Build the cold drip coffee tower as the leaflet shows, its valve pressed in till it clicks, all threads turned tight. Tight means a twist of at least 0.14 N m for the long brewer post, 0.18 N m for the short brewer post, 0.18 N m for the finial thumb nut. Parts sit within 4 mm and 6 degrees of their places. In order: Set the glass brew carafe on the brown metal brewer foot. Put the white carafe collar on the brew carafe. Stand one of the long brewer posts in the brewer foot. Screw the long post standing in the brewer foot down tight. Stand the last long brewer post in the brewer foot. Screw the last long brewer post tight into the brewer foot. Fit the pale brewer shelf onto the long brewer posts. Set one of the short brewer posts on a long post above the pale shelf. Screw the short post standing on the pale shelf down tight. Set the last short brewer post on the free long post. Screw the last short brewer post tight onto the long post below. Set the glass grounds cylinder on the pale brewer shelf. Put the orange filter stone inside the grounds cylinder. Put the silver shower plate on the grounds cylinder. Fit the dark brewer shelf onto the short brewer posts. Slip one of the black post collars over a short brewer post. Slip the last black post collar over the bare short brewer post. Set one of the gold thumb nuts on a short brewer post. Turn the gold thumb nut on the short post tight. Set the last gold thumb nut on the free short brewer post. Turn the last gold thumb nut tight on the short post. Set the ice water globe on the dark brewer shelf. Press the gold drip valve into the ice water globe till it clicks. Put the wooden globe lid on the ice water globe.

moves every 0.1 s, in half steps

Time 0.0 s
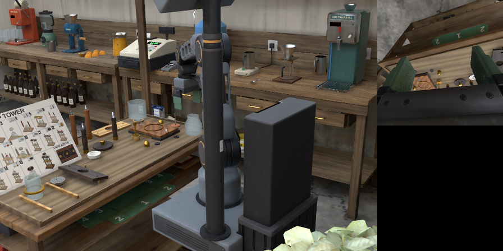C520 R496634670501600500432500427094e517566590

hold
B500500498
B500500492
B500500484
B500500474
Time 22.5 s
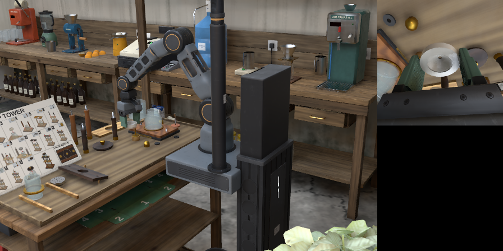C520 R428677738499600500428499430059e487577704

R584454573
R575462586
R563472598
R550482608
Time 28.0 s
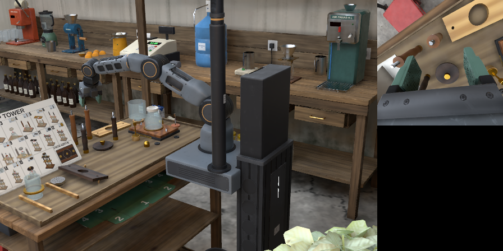C520 R376658769478592532582499557072e462605715

R476496494503482503500
hold
R500500500
hold
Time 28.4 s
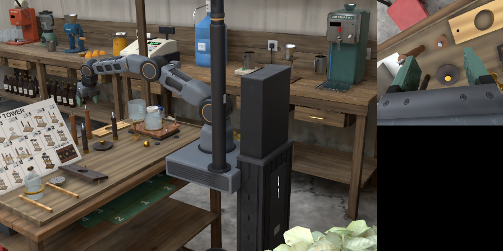C520 R374658769476592532579500562072e461607715

hold
R496510505498502499493
R493524510
R488546519500500500500
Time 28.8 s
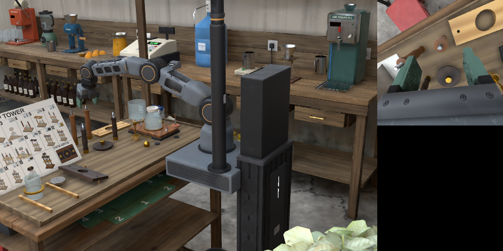C520 R373661770476592531579500561066e460610716

R485558524
R486558522500500500493
R488546519
R491528511500500500493
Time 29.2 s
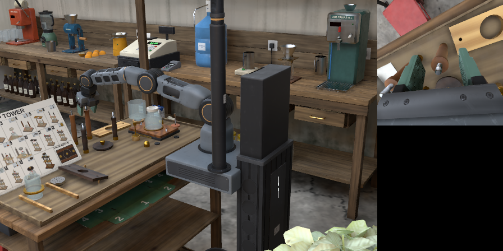C520 R370672775476592531579500561054e457621719

R495518507
R498508504500500500493
hold
hold
hold
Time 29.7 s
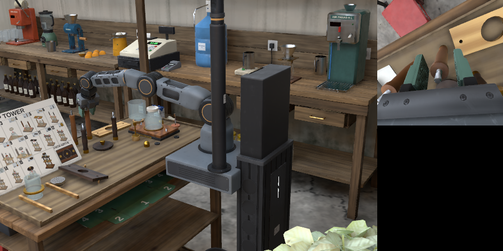C520 R369674775477592531579500561044e456625720

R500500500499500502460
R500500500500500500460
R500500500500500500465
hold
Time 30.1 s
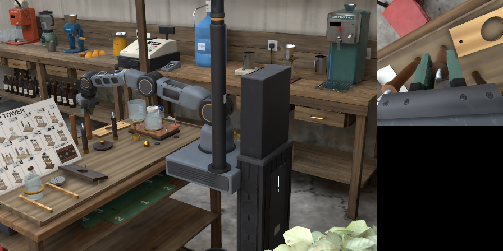C520 R369674775476592531579500561024e456625720

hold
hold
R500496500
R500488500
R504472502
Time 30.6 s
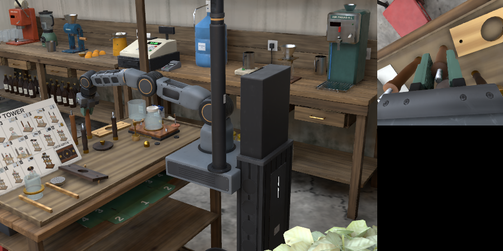C520 R369673775476592531579500561023e456624720

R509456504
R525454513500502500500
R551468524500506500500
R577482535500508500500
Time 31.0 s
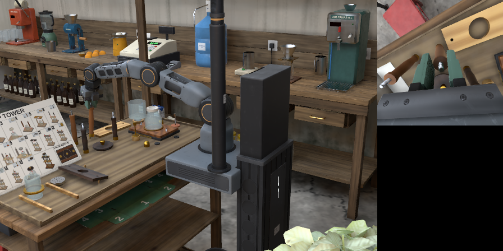C520 R377665779477592532581500559024e460614720

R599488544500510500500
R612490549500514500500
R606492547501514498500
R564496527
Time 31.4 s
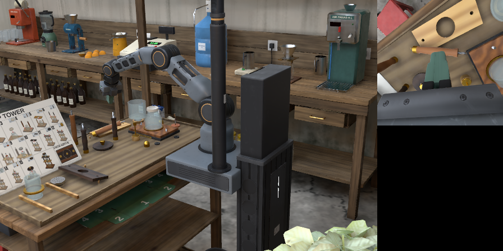C520 R399662788479592534586500552000e473596721

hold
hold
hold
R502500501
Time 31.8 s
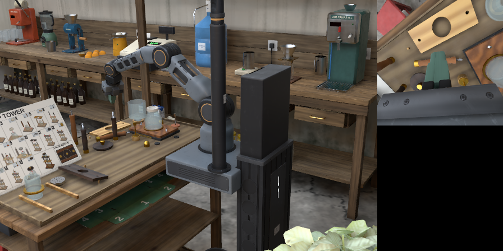C520 R399663788480592534586500552000e474595722

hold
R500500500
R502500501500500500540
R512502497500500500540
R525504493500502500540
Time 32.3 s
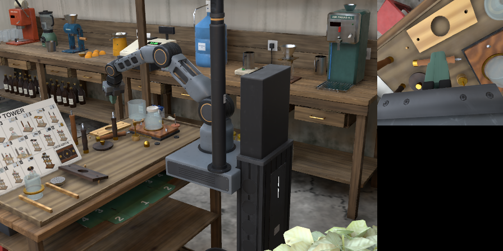C520 R401663788480592534586500552000e475594721

R541512489500510500540
R554524486500522500540
R547528487500544500537
R531522494500566500500
